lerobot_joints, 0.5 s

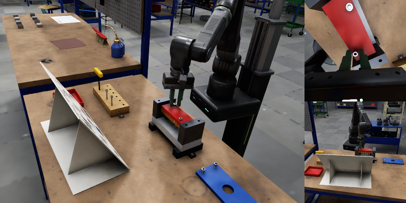R joints -37 29 90 0 61 -38, 463 221 138, 0 0 -100, 96 -27 0, 19. Torso joints 457. Base. Camera 881 934 624, -35 -78 -51, -93 37 6
{"j1.pos": -36.9, "j2.pos": 28.6, "j3.pos": 90.2, "j4.pos": -0.2, "j5.pos": 61.2, "j6.pos": -37.6, "grip.pos": 17, "t1.pos": 457.0, "forward.pos": 0.0, "left.pos": 0.0, "turn_left.pos": 0.0}

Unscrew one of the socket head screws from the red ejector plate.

{"j1.pos": -36.8, "j2.pos": 28.6, "j3.pos": 90.1, "j4.pos": 0.1, "j5.pos": 61.2, "j6.pos": 31.4, "grip.pos": 17, "t1.pos": 457.0, "forward.pos": -0.1, "left.pos": 0.2, "turn_left.pos": 0.0}
